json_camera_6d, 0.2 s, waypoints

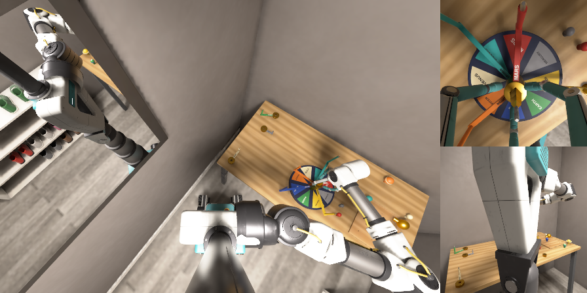R 560 203 1043, 1 36 93, -33 88 -34, 45, tips 0 -30 199, 24 15 199, -25 15 199. Base. Camera 1926, -1 -36 -93
{"arm": {"position": [0.560, 0.203, 1.043], "rotation": [0.943, 0.308, -0.125, -0.333, 0.880, -0.338], "gripper": 0.045, "thumb": [0.000, -0.030, 0.199], "index": [0.024, 0.015, 0.199], "middle": [-0.025, 0.015, 0.199]}, "base": [0.000, 0.000, 0.000]}

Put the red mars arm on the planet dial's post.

{"arm": {"position": [0.571, 0.148, 1.043], "rotation": [0.914, 0.377, -0.150, -0.406, 0.853, -0.327], "gripper": 0.056, "thumb": [0.000, -0.033, 0.199], "index": [0.030, 0.018, 0.199], "middle": [-0.031, 0.017, 0.200]}, "base": [0.000, 0.000, 0.000]}
